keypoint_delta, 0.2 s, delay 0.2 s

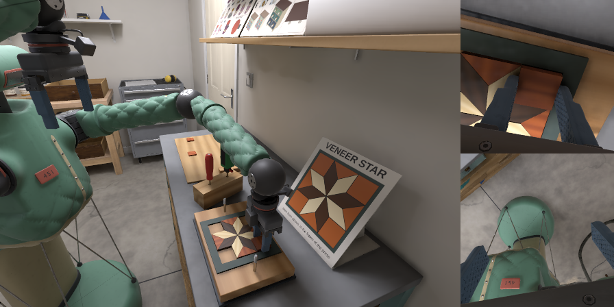R -344 143 470, 0 100 0, -2 0 -100, 110. L 87 496 443, 0 100 0, 35 0 -94, 40. Camera 553, 0 45 89, 100 0 0

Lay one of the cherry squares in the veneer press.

R500500500500500500500500500 L500499500504499487495499512
